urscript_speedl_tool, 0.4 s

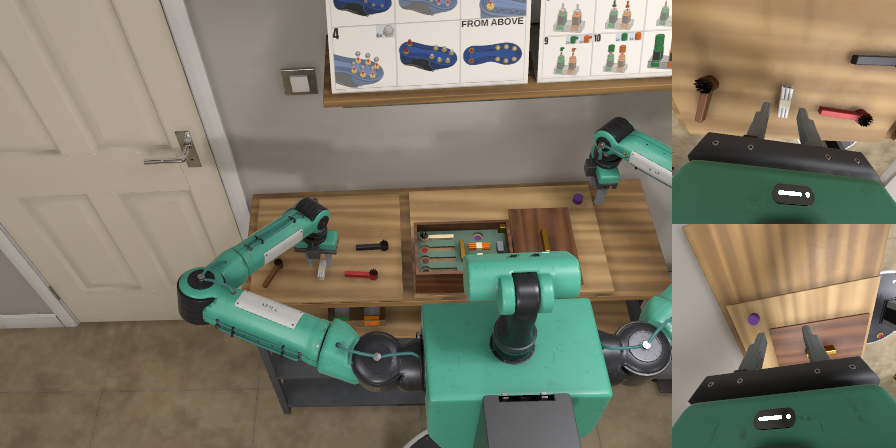R 554 1481 1163, 0 100 0, -3 0 -100, 53. L -185 1572 1044, 0 100 0, 99 0 -14, 40. Base. Camera 1637, -7 80 59, 100 9 0

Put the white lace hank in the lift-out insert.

speedl(in_tool([0.000, 0.000, 0.000, 0.00, 0.00, 0.00]), a=5) # right
rq_move(132) # right
speedl(in_tool([-0.001, 0.001, 0.005, 0.00, 0.00, 0.00]), a=5) # left
rq_move(162) # left
set_base([0.000, 0.000, 0.000])
